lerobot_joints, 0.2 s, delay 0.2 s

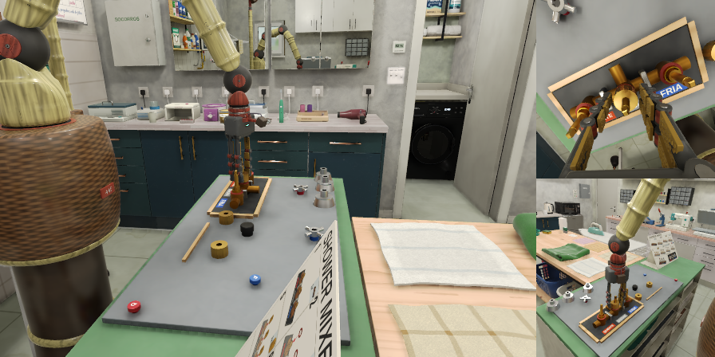R joints -19 27 36 91 0 25 -138, 545 181 970, 1 0 -100, -39 -92 0, 45. Torso joints 412. Base. Camera 778 -817 1307, -14 93 -33, 99 14 -2
{"j1.pos": -19.3, "j2.pos": 27.3, "j3.pos": 35.8, "j4.pos": 91.2, "j5.pos": 0.1, "j6.pos": 24.9, "j7.pos": -137.8, "grip.pos": 34, "t1.pos": 411.5, "forward.pos": 0.0, "left.pos": 0.0, "turn_left.pos": 0.0}

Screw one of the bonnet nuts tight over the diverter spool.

{"j1.pos": -19.4, "j2.pos": 27.3, "j3.pos": 35.9, "j4.pos": 91.2, "j5.pos": -0.4, "j6.pos": 25.1, "j7.pos": -167.3, "grip.pos": 21, "t1.pos": 411.5, "forward.pos": 0.1, "left.pos": 0.0, "turn_left.pos": 0.0}
